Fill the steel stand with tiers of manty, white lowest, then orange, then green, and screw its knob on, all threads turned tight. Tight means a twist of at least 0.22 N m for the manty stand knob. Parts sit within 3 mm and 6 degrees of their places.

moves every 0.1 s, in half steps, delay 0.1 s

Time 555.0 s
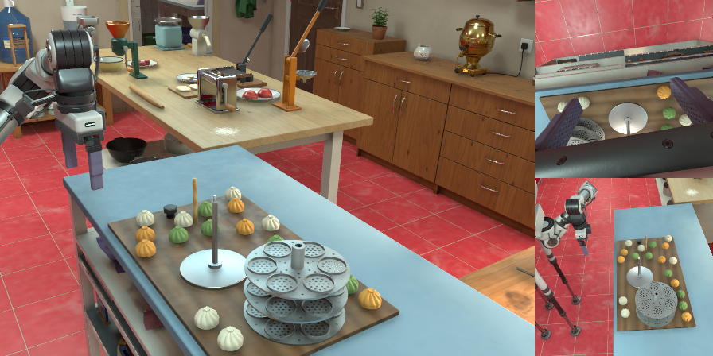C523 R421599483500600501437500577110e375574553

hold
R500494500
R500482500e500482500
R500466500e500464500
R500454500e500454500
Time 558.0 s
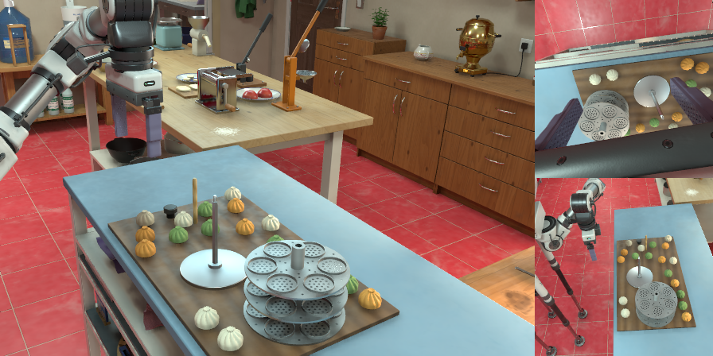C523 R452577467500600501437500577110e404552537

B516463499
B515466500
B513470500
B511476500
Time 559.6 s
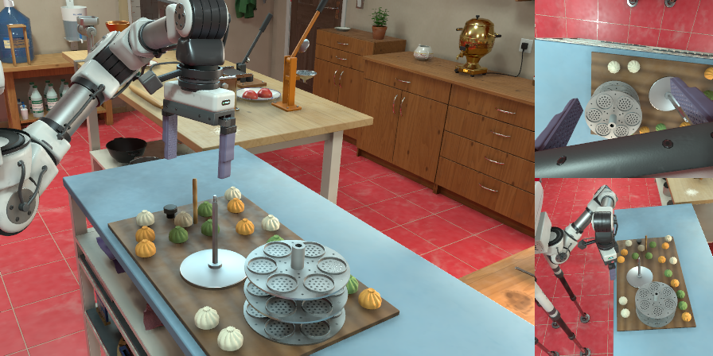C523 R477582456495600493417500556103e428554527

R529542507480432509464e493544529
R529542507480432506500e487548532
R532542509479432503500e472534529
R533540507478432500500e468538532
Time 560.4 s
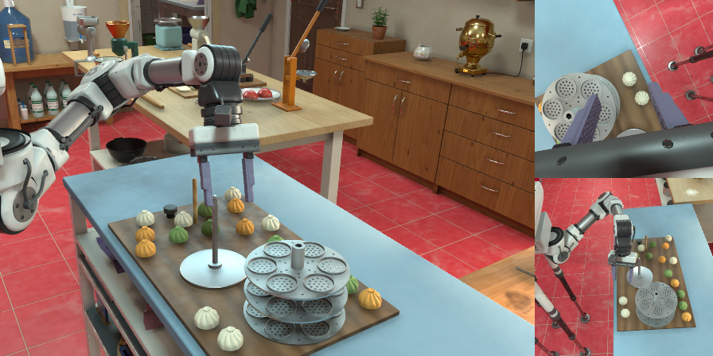C523 R491600460515592464408500460060e419571539

R537538512481432488500e446496513
R538540515485432486500e451484506
R536540518486432484500e457478501
R537538519488432482500e477492502
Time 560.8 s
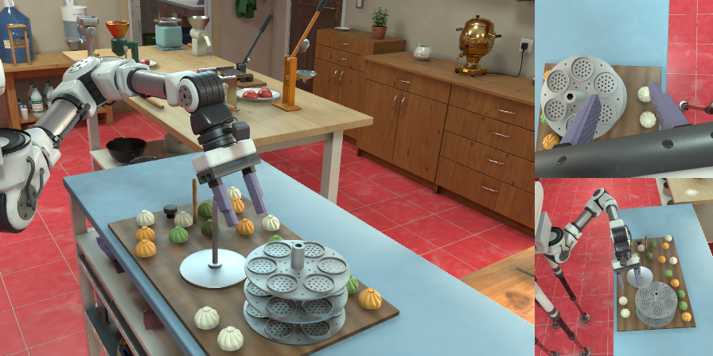C523 R499608463542585467438500421060e409571542

R536538521491432480500e504516505
R536540521494432480500e524512499
R535540523496432481500e545518496
R534538524499430480500e567514488
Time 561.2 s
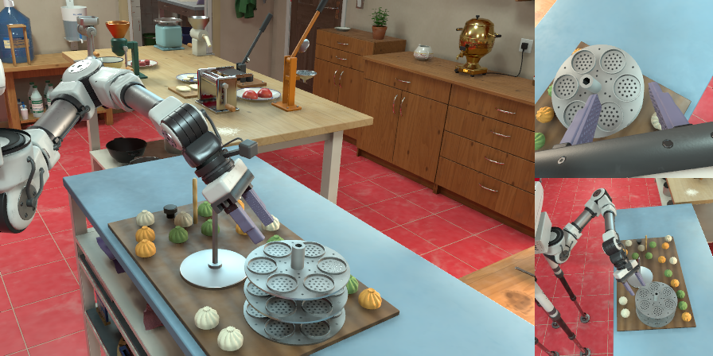C523 R507617468565576489483500401060e408571542

R533540526500430478500
R532540528505430477500
R528538527509432479500
R523530524508444484500
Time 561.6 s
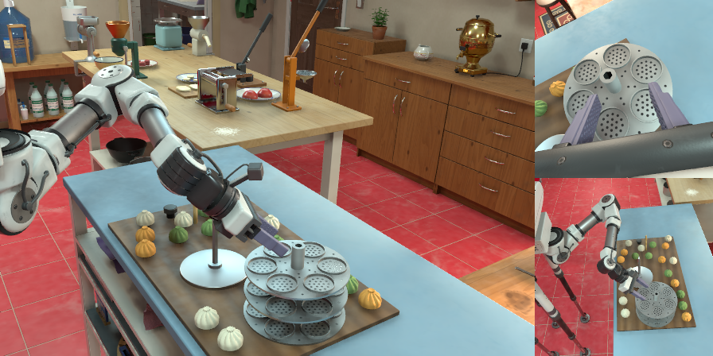C523 R514625473573564525532500405060e424573538

R517522518506458487500
R508510510504476493500
R502504504
R499500502
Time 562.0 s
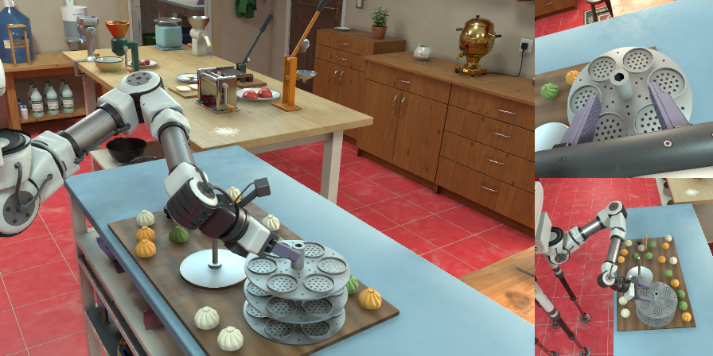C523 R516629476569557545555500416060e440574530

hold
R503502502500498500488
R517512514
R534524524
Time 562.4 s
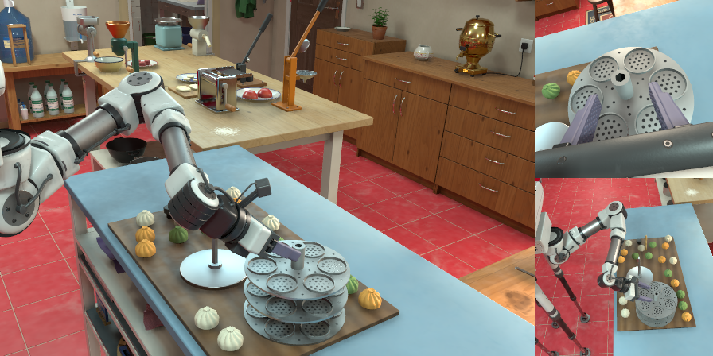C523 R517629477568557546556500417060e440574529

R538530529
R534526524
R525520516e506508499
R517514511e505502496
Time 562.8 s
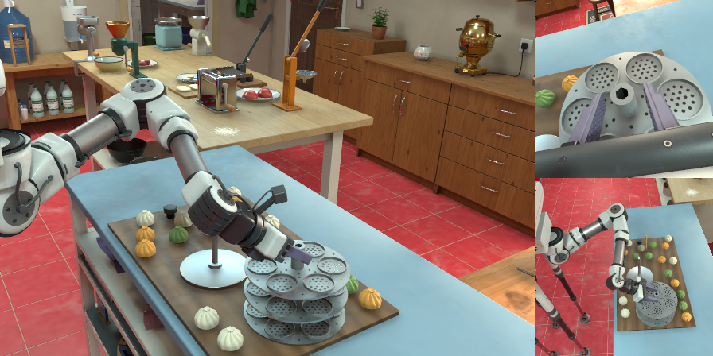C523 R524635483568557546556500417048e440578531

R508508505500500500500
hold
hold
R500500500500500500468
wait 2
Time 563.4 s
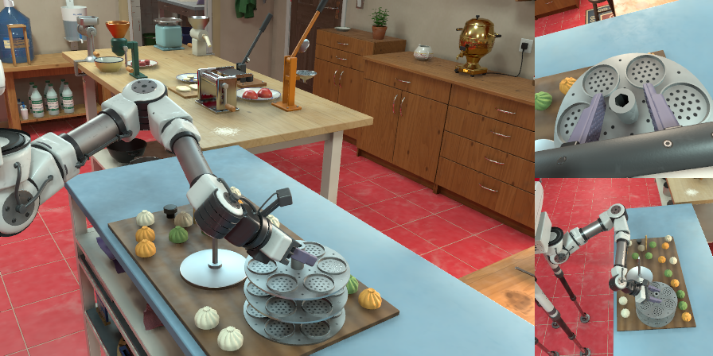C523 R526636484568557546556500417048e441578530

hold
hold
hold
hold
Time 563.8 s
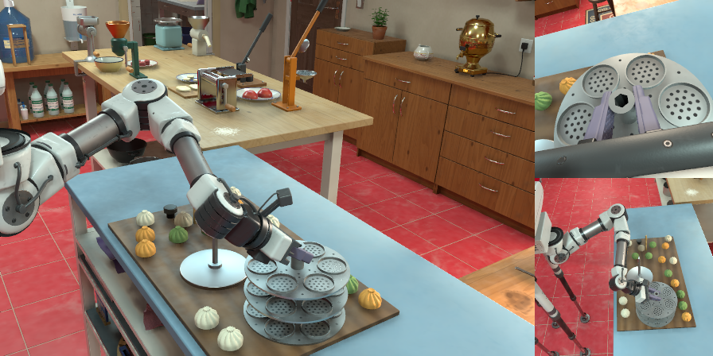C523 R526636484568557546556500417024e441578530

hold
hold
R500500500500500500490
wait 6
R502472501
R502440501
R497402505501504498500e469468508
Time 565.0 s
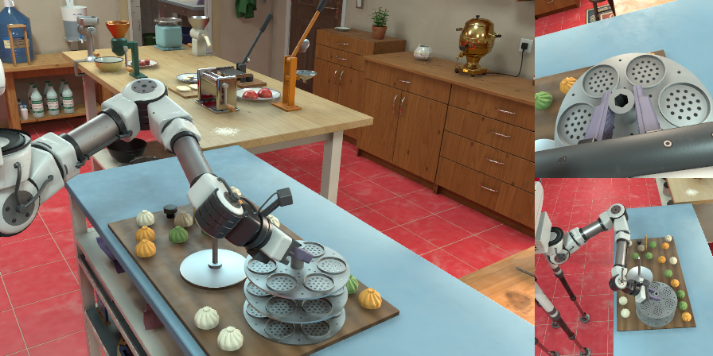C523 R526635484568558546556500417024e441577530

R486386510501512498500e444482528
R462406530498532499500e387502558
R435440549498552499500
R419470560499564497500
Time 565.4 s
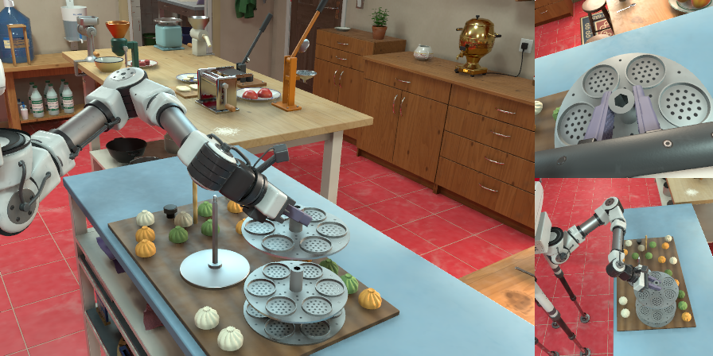C523 R523615486572558538546500411024e427574537

R415488557501568498500
R423494550501562498500
R431496544499552497500
R436498540499548497500
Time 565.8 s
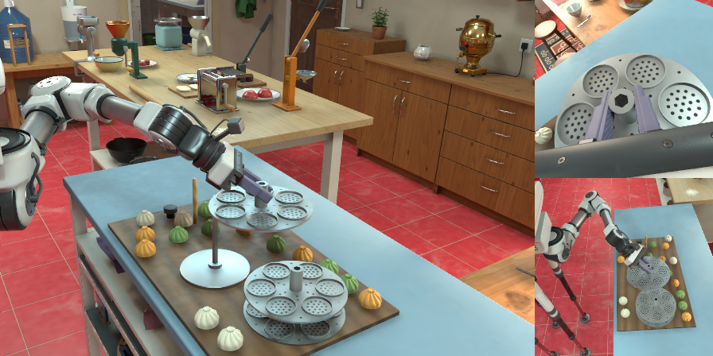C523 R506612498581559502502500400024e383583546

R437498545499546497500e401574484
R435498549499544497500e428608487
R435502546499540497500e446604484
R441504540499528497500e460576481
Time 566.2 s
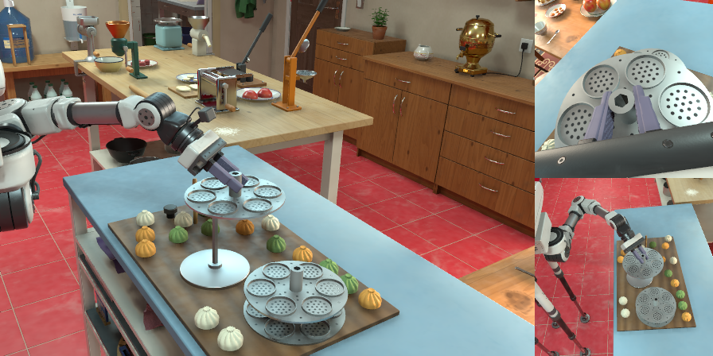C523 R492612507577558474468500405024e361598543

R453506532498514499500
R475502517
R492502505500502500500
hold
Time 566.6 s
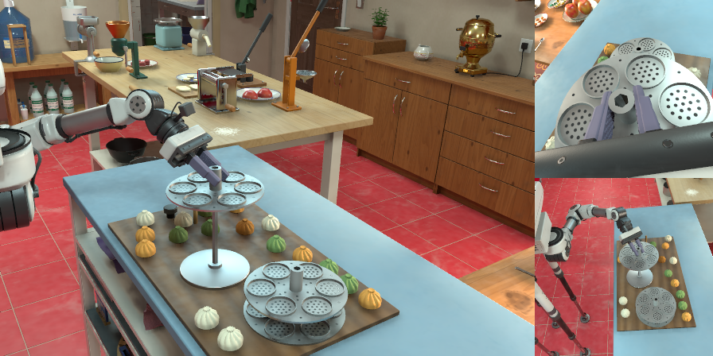C523 R482612514574557464456500410024e354610540

hold
R501514503501500503500
R500528504502500504500
R500534504503500502500
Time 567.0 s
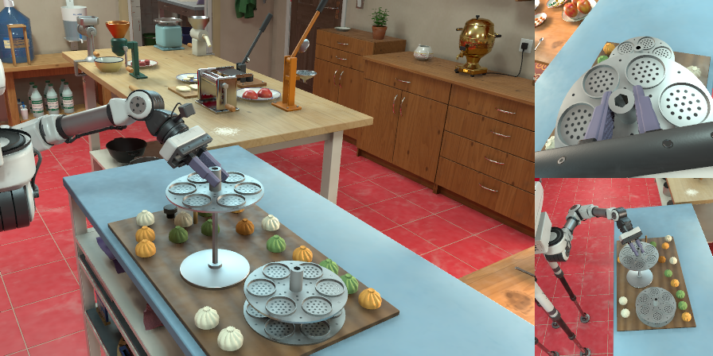C523 R482614514573558464455500410024e354610540

R499534502
R498534499
R498540499
R501560498
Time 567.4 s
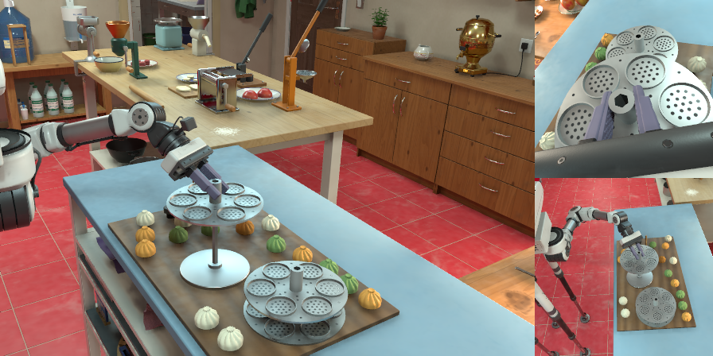C523 R482621515572560465456501410024e353613539

R501580498
R502596497
R500600496
R500598496
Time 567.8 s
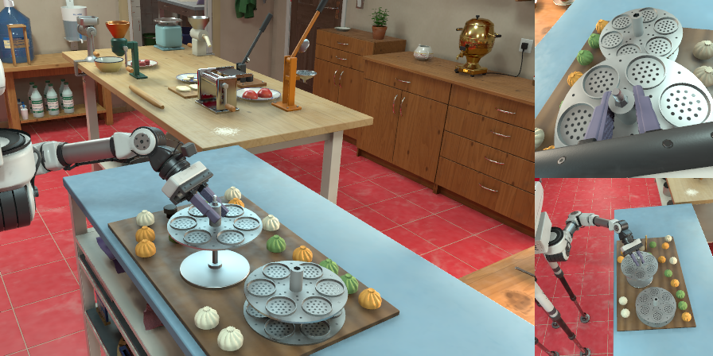C523 R482637515573559465456501410024e351622536

R500588496
R500566496
R500546496500500500536
R500524496
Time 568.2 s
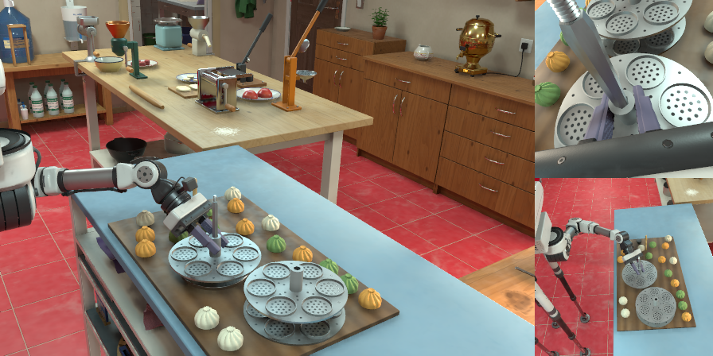C523 R482656515573559465456501410024e350631532

hold
hold
hold
hold
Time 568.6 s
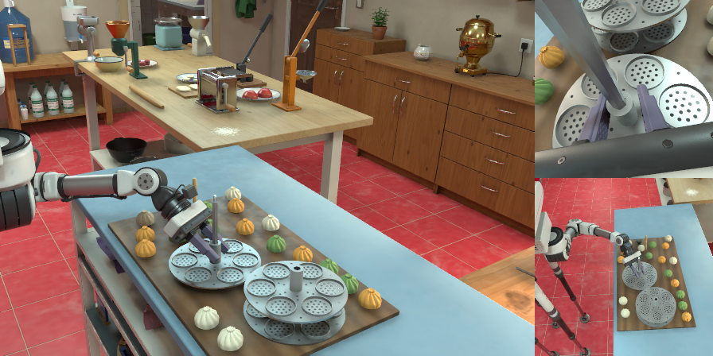C523 R482659514573559465456501410041e350632532

hold
hold
hold
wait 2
R476480515501500503500
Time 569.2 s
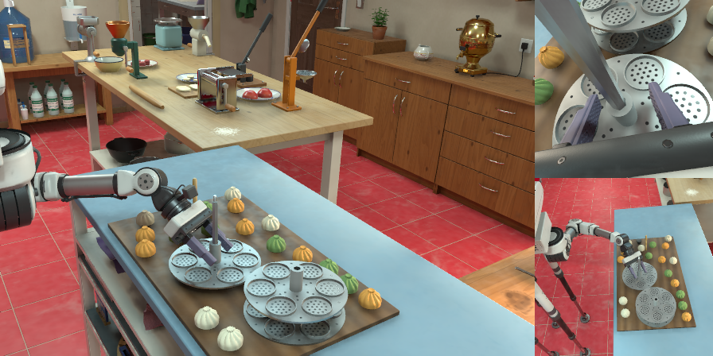C523 R482659514572559465456501410060e350632532

R447464535503500507500
R419470562510502518500
R407486585517502532500
R405498600523502546500
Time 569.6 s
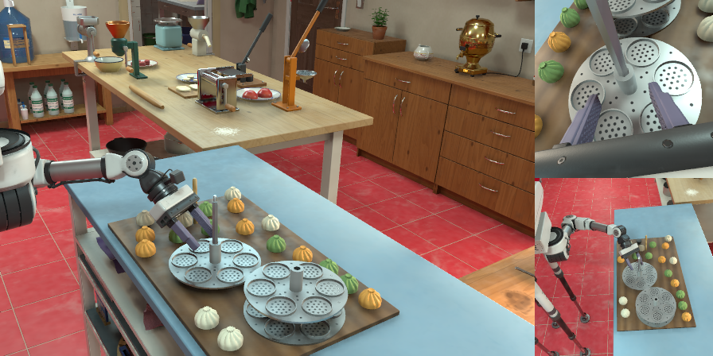C523 R469653523566567468455501411060e343626530

R403504606526502552500
R402506608527502553500
R398506610527502553500
R398504610527502553500
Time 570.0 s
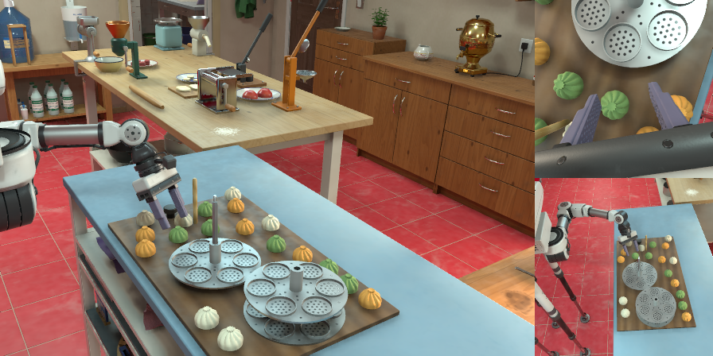C523 R449654545537591481454501411060e340604532

R403502606527502551500
R418502590522500543500
R437500569517500532500
R465500539511500519500
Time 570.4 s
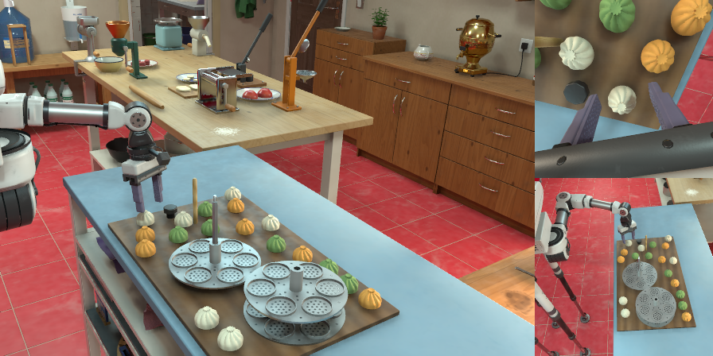C523 R430653565506600497453500412060e343588533

R487500516
hold
hold
R500530500
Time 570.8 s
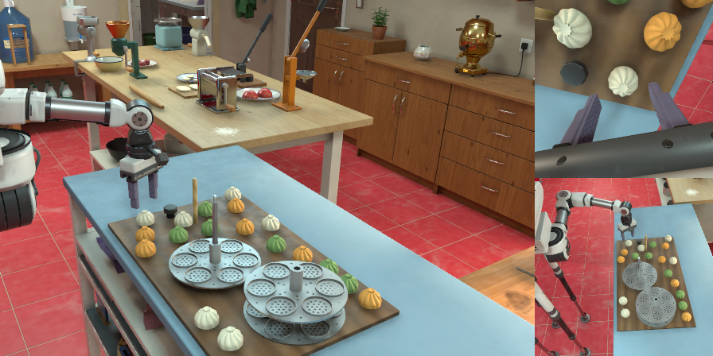C523 R427653568500600500453500412060e345585533

R499558502
R499564502
R499548502e501532506
R500526500
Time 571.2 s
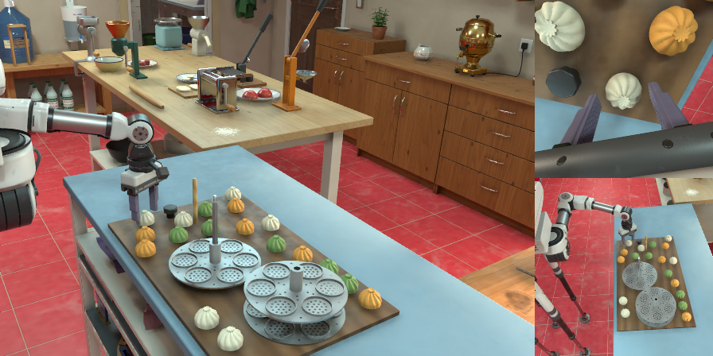C523 R427664568500600500453500412060e345589534

R500508500
hold
R500500500500500500484
hold
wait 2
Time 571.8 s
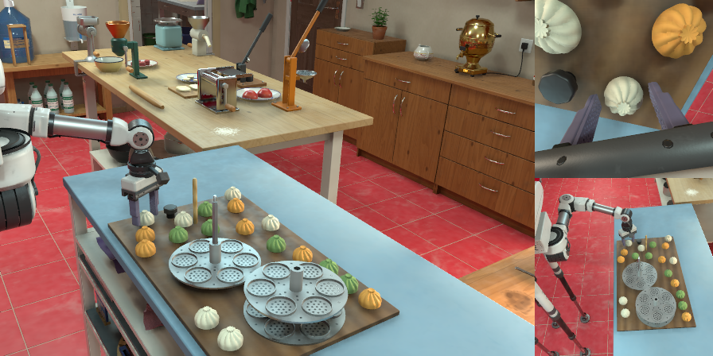C523 R427666568500600500453500412060e345592535

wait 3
R500502500500500500496
hold
hold
R503470492
R511440479
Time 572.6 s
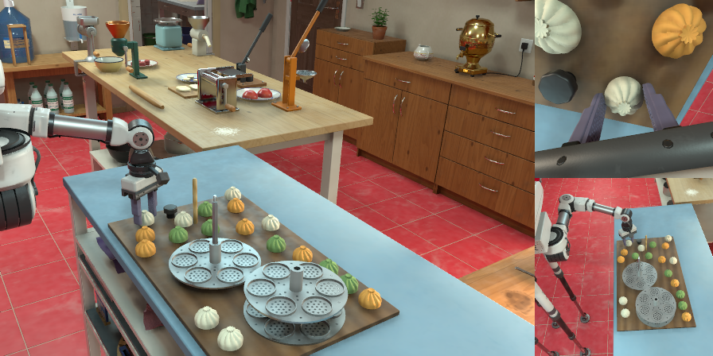C523 R427666568500600500453500412047e345592535

R532434447
R554448416
R566468397
R568482391
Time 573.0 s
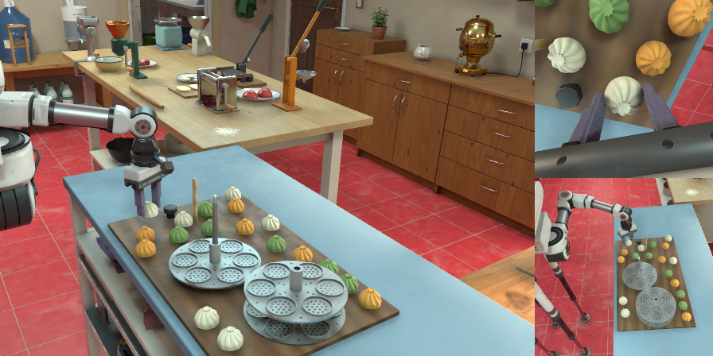C523 R433654558500600501453501412047e347585535

R567486389
R567488389
R568490391497500501500
R565492395
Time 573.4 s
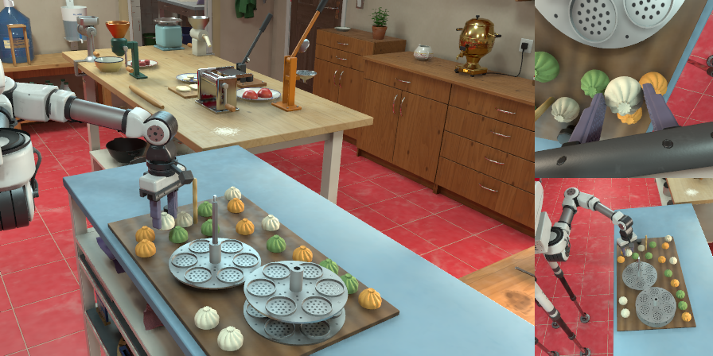C523 R448651535500600501453501412047e359580540

R555494411
R539498435
R520500465
R506500487
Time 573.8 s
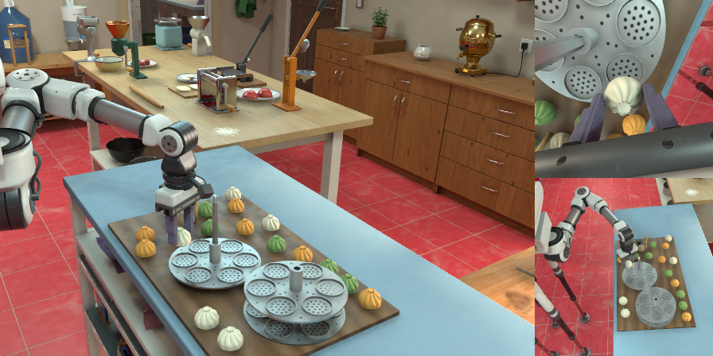C523 R460650517500600500453500412047e375578544

hold
hold
hold
hold
R503524502
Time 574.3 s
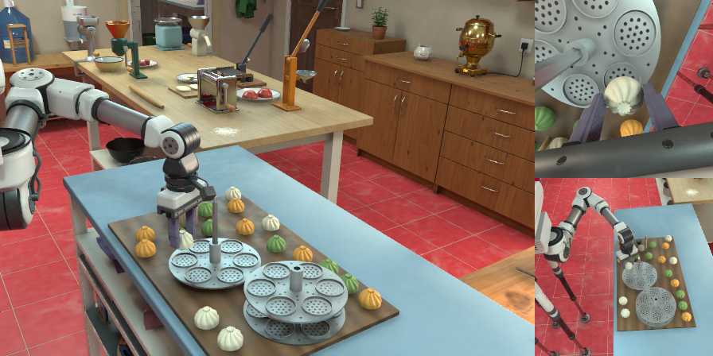C523 R461650515500600500453500412047e377578544

R506548502
R504552500
R502540501500502500513
R500522500
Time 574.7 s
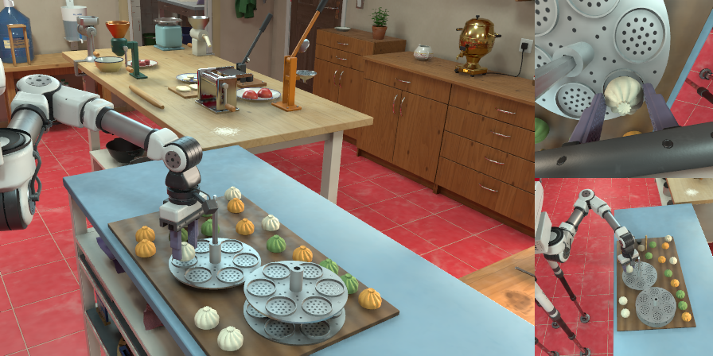C523 R461659515500600500453500412047e379581545

hold
hold
hold
hold
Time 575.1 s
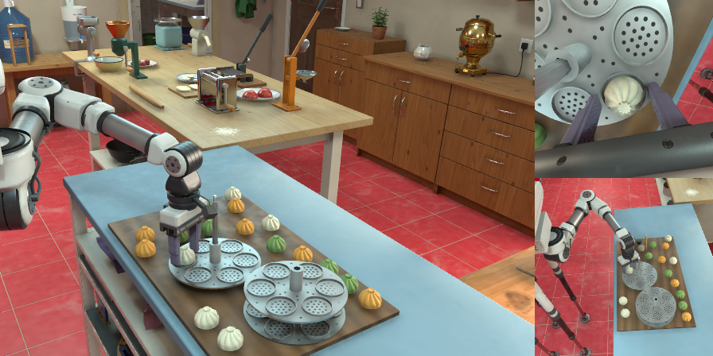C523 R461660515500600500452500412060e379583546

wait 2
R491472506501498498500
R479446518499496497500
R468444546497490493500
R462458578495484490500
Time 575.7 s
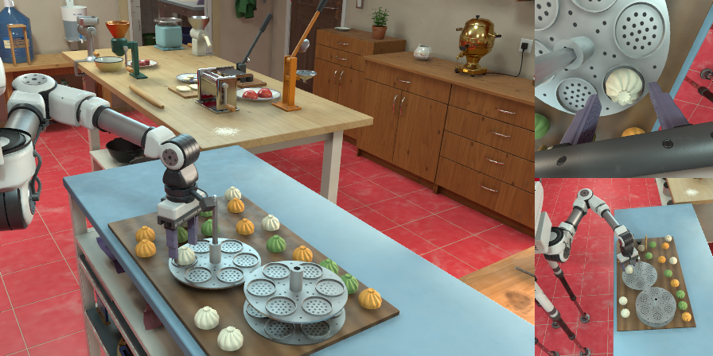C523 R459655517501600500454500411060e375580544

R461478601494482487500
R463492609493480486500e412534474
R470502614494480487500e432542480
R479508615496482488500e458538487
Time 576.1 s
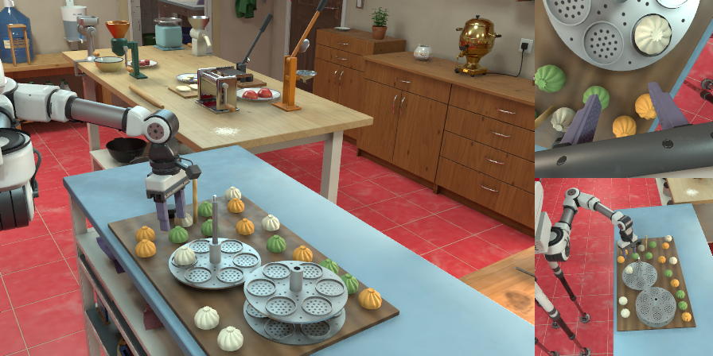C523 R451649536510599496465500406060e356583539

R496514614498486489500
R512518610499488490500
R524518589499492494500
R525516561
